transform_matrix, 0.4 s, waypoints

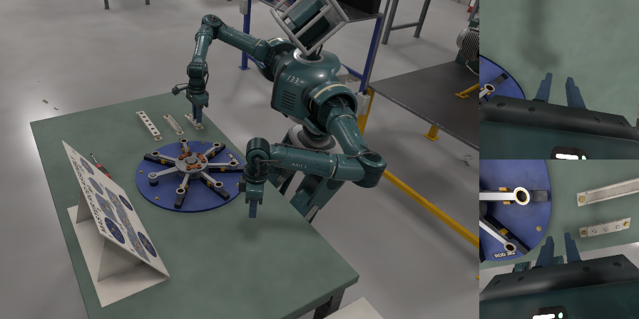R 411 -171 103, 1 0 -100, 18 -98 0, 22. L 406 429 139, 0 0 -100, 42 91 0, 28. Base. Camera 765 1191 955, -30 -74 -60, -94 34 4
right matrix: 0.984 0.177 0.010 0.411 0.177 -0.984 0.001 -0.171 0.010 0.001 -1.000 0.103; gripper: 0.022
left matrix: -0.908 0.418 -0.002 0.406 0.418 0.908 -0.002 0.429 0.000 -0.003 -1.000 0.139; gripper: 0.028
base: 0.000 0.000 0.000

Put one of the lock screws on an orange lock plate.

right matrix: 0.984 0.176 0.005 0.392 0.176 -0.984 -0.005 -0.260 0.003 0.006 -1.000 0.076
left matrix: -0.908 0.418 0.000 0.406 0.418 0.908 -0.002 0.429 -0.001 -0.002 -1.000 0.140
